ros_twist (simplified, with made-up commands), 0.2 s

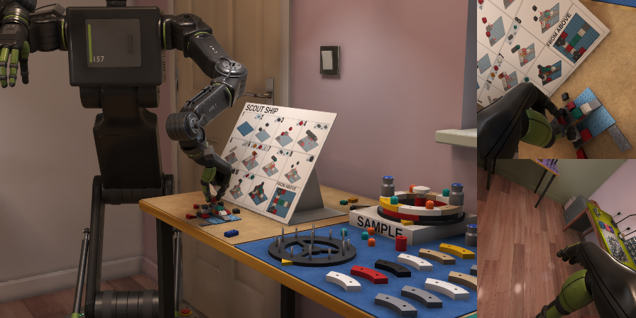R 493 -166 352, 0 0 -100, 100 0 0, 96, tips 15 -12 123, 21 106 124, 4 106 125, -13 107 122, -28 104 102. L 465 302 53, -24 -15 -96, 52 -85 0, 4, tips 16 -34 124, 15 -60 126, 7 -44 65, -10 -42 58, -21 -41 52. Base. Camera 1983 328 416, -98 2 -17, 3 100 -1

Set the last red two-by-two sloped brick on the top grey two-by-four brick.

right_twist: {linear: {x: 0.000, y: 0.000, z: 0.000}, angular: {x: 0.00, y: 0.00, z: 0.00}}
right_gripper: {position: 0.096}
right_thumb: {thumb_x: 0.000, thumb_y: 0.000, thumb_z: 0.000}
right_index: {index_x: 0.000, index_y: 0.000, index_z: 0.000}
right_middle: {middle_x: 0.000, middle_y: 0.000, middle_z: 0.000}
right_ring: {ring_x: 0.000, ring_y: 0.000, ring_z: 0.000}
right_little: {little_x: 0.000, little_y: 0.000, little_z: 0.000}
left_twist: {linear: {x: 0.001, y: 0.002, z: -0.022}, angular: {x: -0.02, y: 0.00, z: -0.07}}
left_gripper: {position: 0.000}
left_thumb: {thumb_x: 0.000, thumb_y: 0.000, thumb_z: 0.000}
left_index: {index_x: 0.000, index_y: 0.000, index_z: 0.000}
left_middle: {middle_x: 0.000, middle_y: 0.000, middle_z: 0.000}
left_ring: {ring_x: 0.000, ring_y: 0.000, ring_z: 0.000}
left_little: {little_x: 0.000, little_y: 0.000, little_z: 0.000}
cmd_vel: {linear: {x: 0.000, y: 0.000}, angular: {z: 0.00}}
